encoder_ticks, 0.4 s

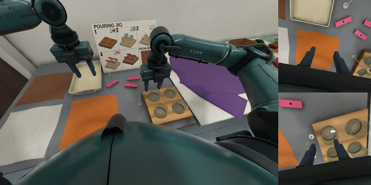R joints 82 41 -76 120 -91 101 -102, 375 -135 119, 0 -1 -100, 1 -100 1, 50. L joints 107 37 -96 100 104 -92 63, 453 144 187, 1 0 -100, 0 -100 0, 51. Torso joints 306. Base. Head -12 52. Camera 103 -15 448, 61 -12 -78, -20 -98 0
2978,2516,1189,3412,1014,3200,882,50,3271,2473,960,3189,3234,996,2759,51,306,0,0,2048,1917,2635

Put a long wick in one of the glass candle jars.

2983,2393,1165,3365,996,3191,958,41,3269,2473,959,3191,3232,999,2760,51,308,0,0,2048,1919,2634
